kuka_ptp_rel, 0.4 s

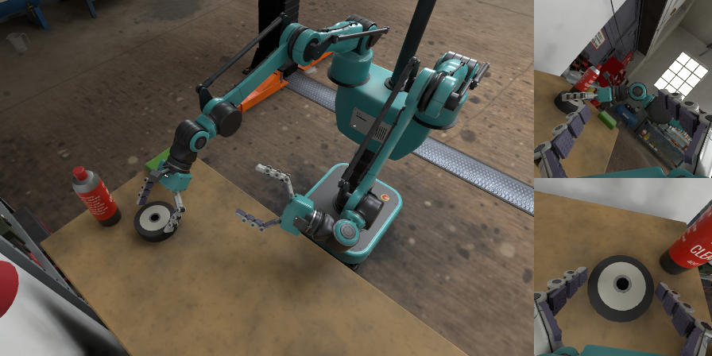R joints 3 73 104 1 46 0, 967 -222 43, 69 -2 -73, -5 -100 -1, 116. L joints 3 70 129 105 74 -39, 804 -20 185, 32 -92 24, -61 0 80, 116. Torso joints 262. Camera 1133 321 829, -48 -40 -78, -65 76 1

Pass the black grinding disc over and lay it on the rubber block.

R: PTP_REL {A1 -0.01, A2 -14.73, A3 4.86, A4 -0.18, A5 0.12, A6 0.01}
L: PTP_REL {A1 -0.01, A2 0.16, A3 -0.10, A4 -0.02, A5 -0.02, A6 0.04}
